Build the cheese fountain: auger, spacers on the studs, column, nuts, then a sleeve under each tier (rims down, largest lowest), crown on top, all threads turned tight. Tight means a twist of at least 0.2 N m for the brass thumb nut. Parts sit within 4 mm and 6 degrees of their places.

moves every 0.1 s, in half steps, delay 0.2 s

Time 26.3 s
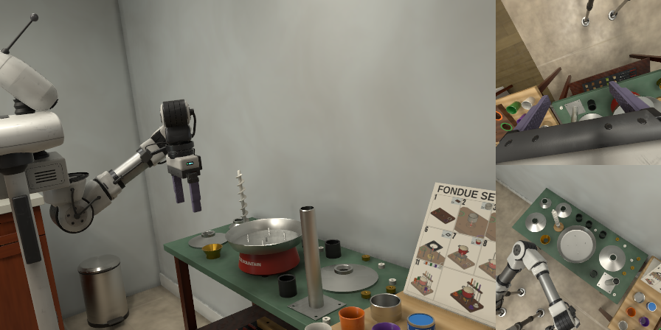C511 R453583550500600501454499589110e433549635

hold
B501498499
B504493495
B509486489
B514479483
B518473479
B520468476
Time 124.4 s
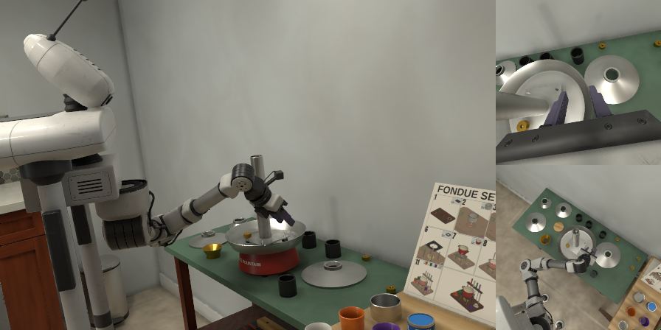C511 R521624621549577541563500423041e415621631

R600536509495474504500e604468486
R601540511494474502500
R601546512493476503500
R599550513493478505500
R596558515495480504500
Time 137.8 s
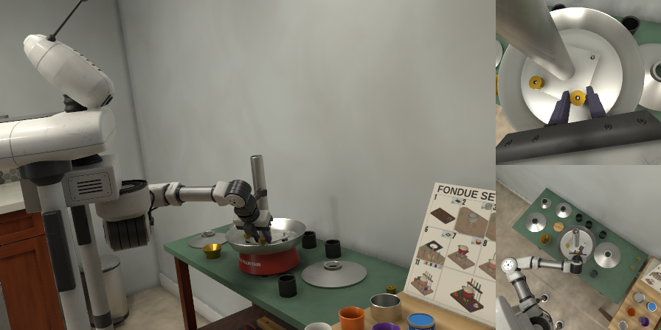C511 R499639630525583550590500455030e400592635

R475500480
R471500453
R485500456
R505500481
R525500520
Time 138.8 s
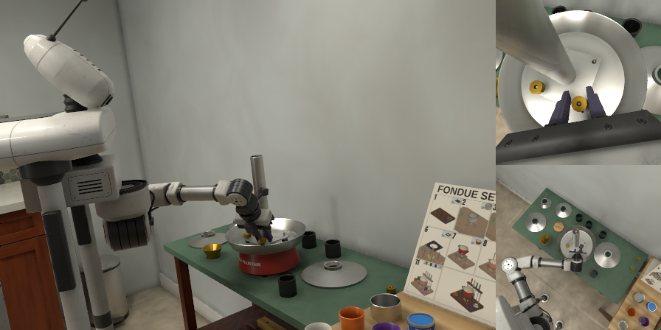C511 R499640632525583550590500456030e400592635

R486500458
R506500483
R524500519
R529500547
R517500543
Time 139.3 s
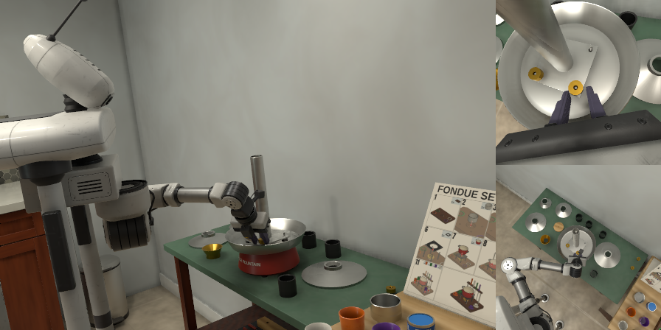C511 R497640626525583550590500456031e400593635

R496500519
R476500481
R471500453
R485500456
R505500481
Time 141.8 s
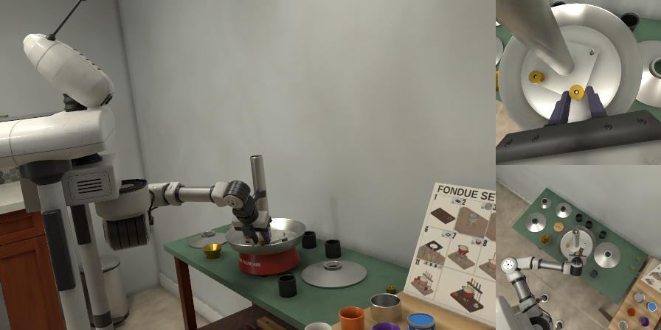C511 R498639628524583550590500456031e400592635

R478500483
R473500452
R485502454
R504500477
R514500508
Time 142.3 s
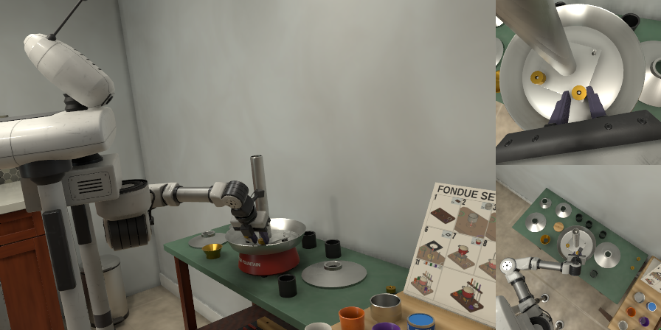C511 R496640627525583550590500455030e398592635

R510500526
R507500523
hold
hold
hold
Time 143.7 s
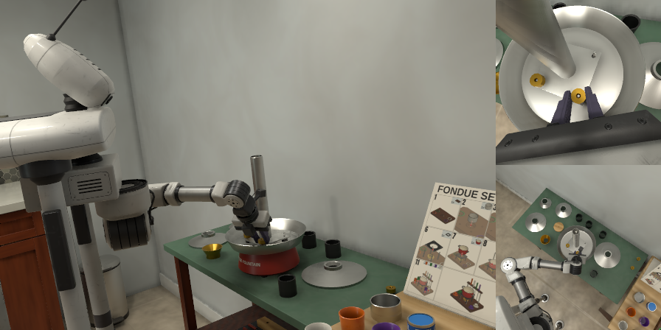C511 R498640629525583550590500456025e399592635

R504498500500542500500
R504498500502542499500
R503498501502534499500
hold
hold
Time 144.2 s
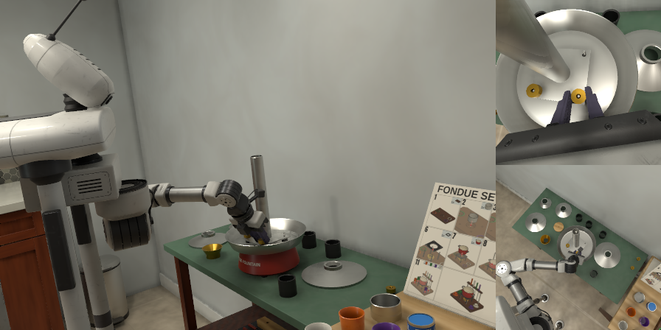C511 R498640629537583542575500434026e391592633

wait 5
R500496500500502500500
hold
R498496501
hold
hold
R500496500500526500500
R502496499500548500500
R499496498502554499500
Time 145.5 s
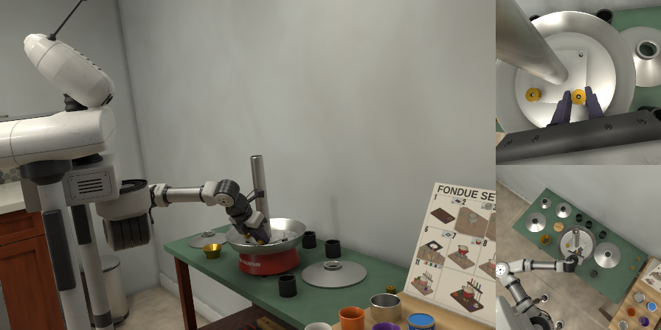C511 R498640629539583540571500429026e388592632

R499496498502548499500
R498496501502530499500
hold
hold
hold
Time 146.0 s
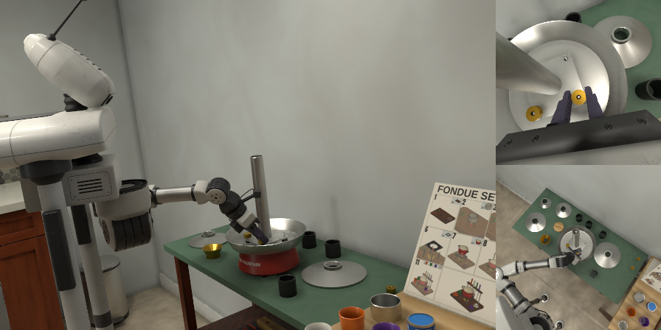C511 R499639628552583522540500408025e379593629

hold
R498498501500500500513
hold
hold
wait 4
R500500500
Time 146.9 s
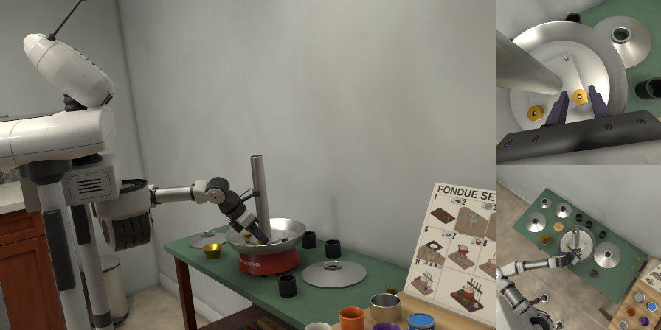C511 R499639628552583522540500408038e378593628

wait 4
R500502500
hold
hold
hold
R497492497
R494484496
R493472492
R501464485500502500503
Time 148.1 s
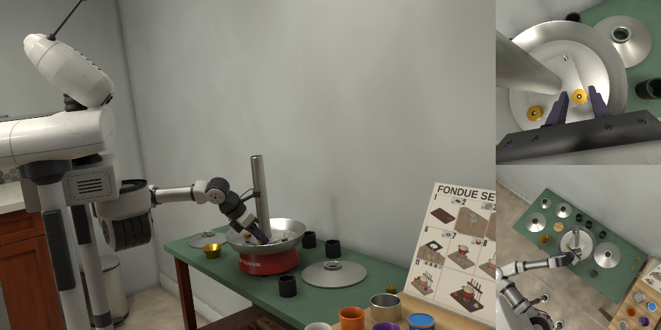C511 R498639628552583522540500408038e378592628

R527462470501506497500
R556468455502510495500
R578478442503514492500e575486527
R591486437503516490500
R600496431503518490500
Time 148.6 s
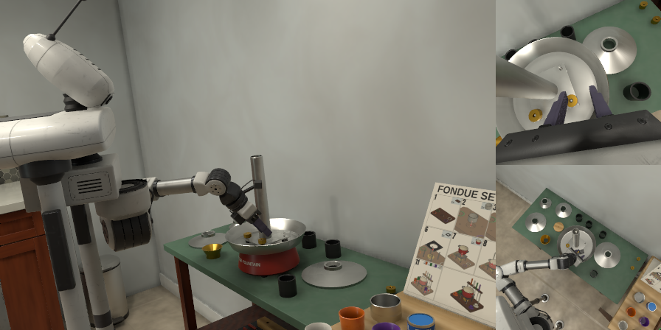C511 R503630622554582521536500407041e383588630

R601508429503518490500
R599524430501518491500
R598536432502518493500
R597544435502516493500
R593552436502516493500
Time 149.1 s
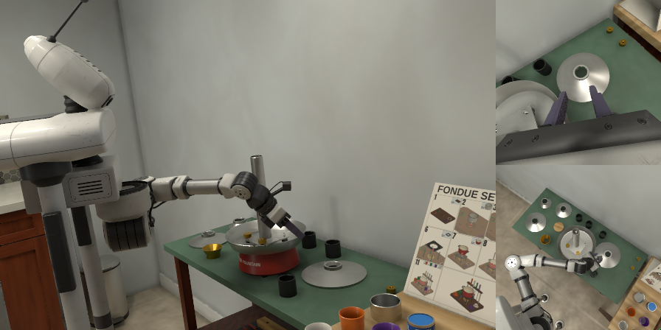C511 R528631604563577513521500402041e410590636

R592556439500516494500
R592558439500516494500
R594556438500514494500
R592554439500514494500
R587546443500514494500
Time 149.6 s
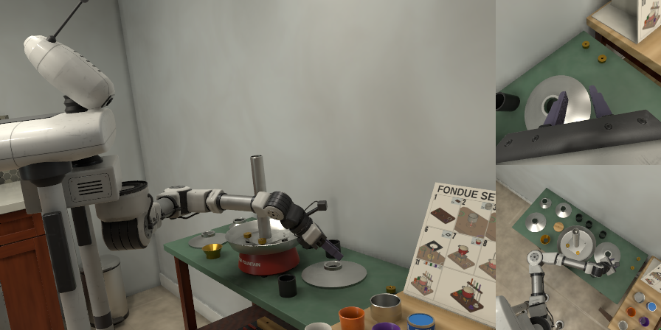C511 R554644587568573504506500400041e436600633

R578540451500512496500e570520465
R562532461500508496500
R545522472501506497500
R528516483
R516508492499502498500
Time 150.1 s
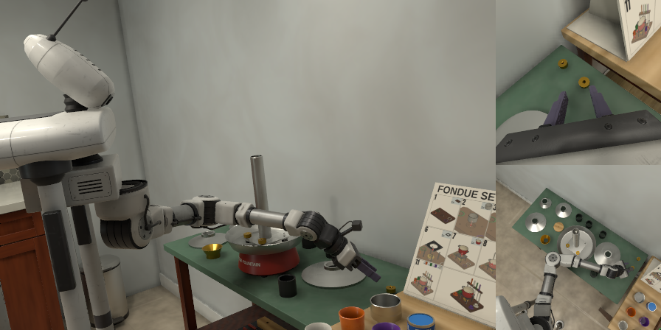C511 R575655573571570496495500400041e457607624

hold
R503500501
hold
hold
hold
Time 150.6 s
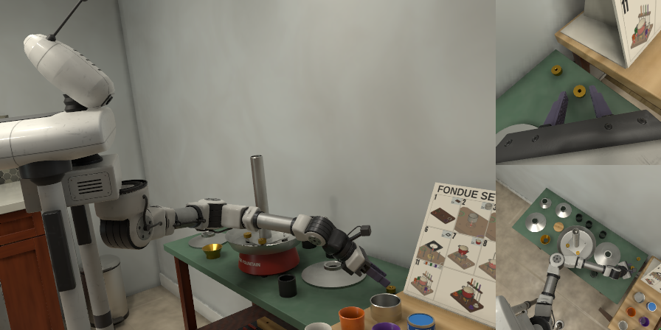C511 R579658570572569495493500400041e460609622

hold
R506506500
R514516497
R518526497
R518528497500500500470
R513524499
R508516499
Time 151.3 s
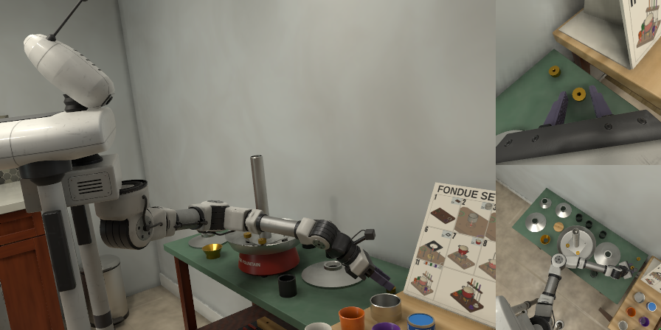C511 R582661570572569495493500400041e462611620

hold
hold
hold
R500500500
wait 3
Re496522495
Re491536493
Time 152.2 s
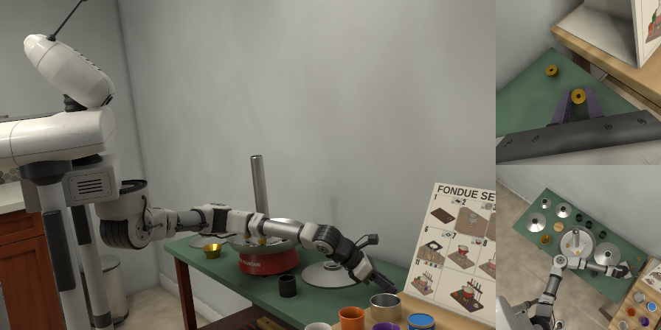C511 R584664570572569495493500400026e464613618

R498500501e490540491
R500492500e494522496
R498482501e498502501
R487462505500502500500
R471444513
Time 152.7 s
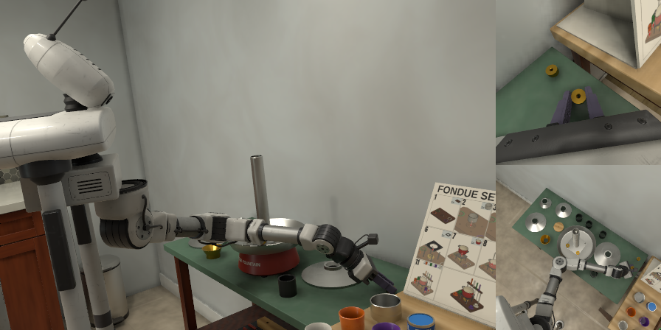C511 R584664570572569495493500400026e462619617

R447436525500504500500
R428434530501506502500
R414438537501508502500
R405440543500508500500
R400448547500508500500
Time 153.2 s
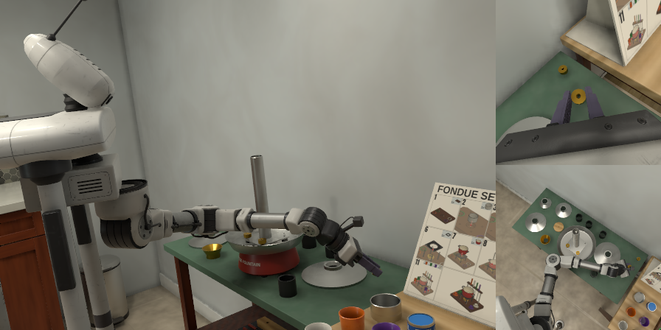C511 R573650574572569493490500400026e453613624

R396452548500510500500e385468536
R397456550499510498500e380470527
R396458553499508498500
R397464555499508498500
R396468557499510498500
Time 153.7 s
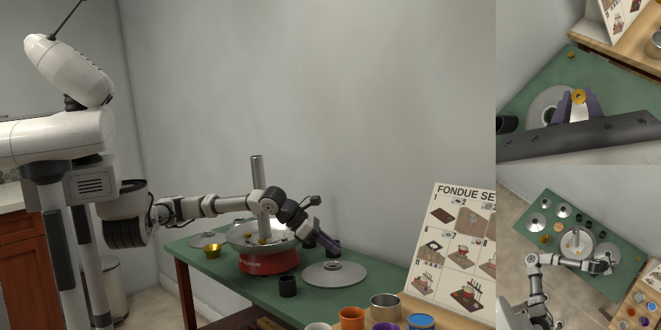C511 R547636586571569488483500401026e425606634

R396472559499510498500
R397474561499510496500
R398478565499510496500
R400480569499510496500
R401482572499512498500
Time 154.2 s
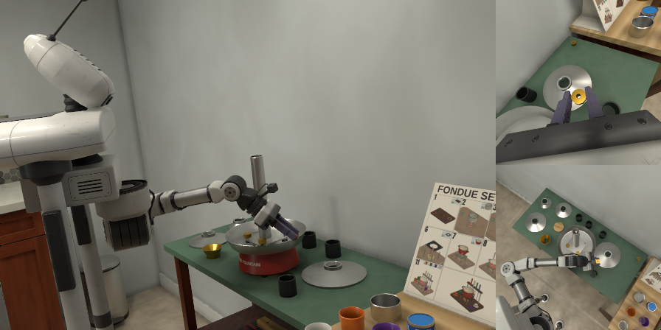C511 R520628601572567482475500403026e390603632

R405486577499512498500
R414490582499514498500e452554459
R421494590499516498500e489588466
R437500599498518501500e517566487
R457508606499518503500
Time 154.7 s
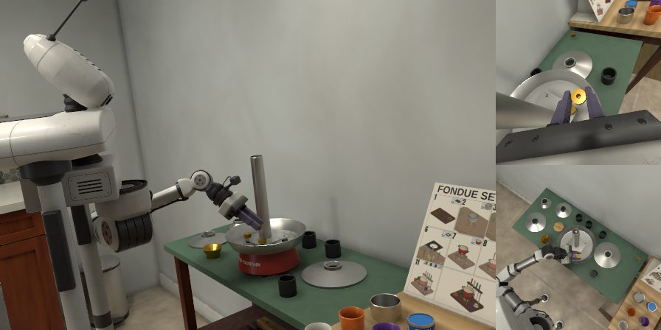C511 R495623620571565474465501406026e368611620

R489516609502518506500
R516524608504518505500
R536528593504516505500
R545532579504512505500
R546530557504508505500
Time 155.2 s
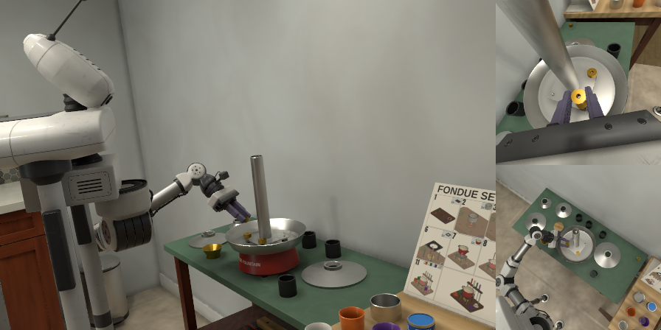C511 R488626647564567463450500414026e377616624

R538526539
R526518524
R516512513500500500500
hold
R503502501
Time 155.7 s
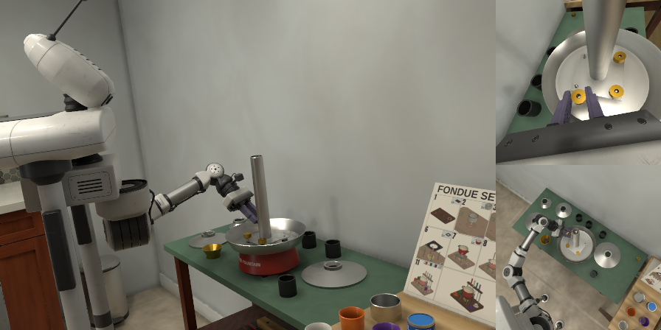C511 R497632661560569460444500417026e392613630

hold
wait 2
R507502495
R517502489
R528504483
R533506479
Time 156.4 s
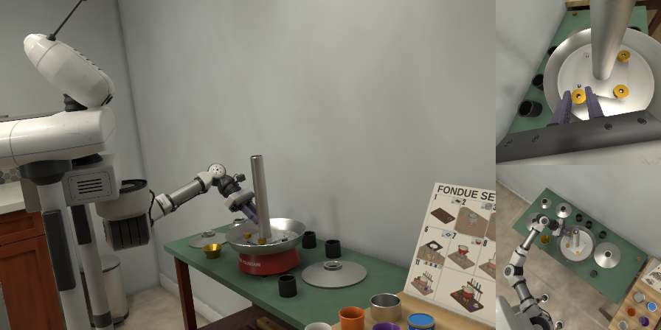C511 R499633661560569460444500417026e394613631

R528508483
R517510489
R509512495
R504512499
R500512500
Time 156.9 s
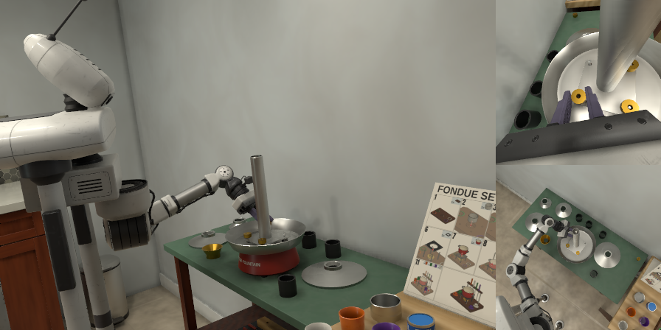C511 R505635657560569460444500417026e397614631

R500512500
R500510500
hold
hold
R501500502500500500510
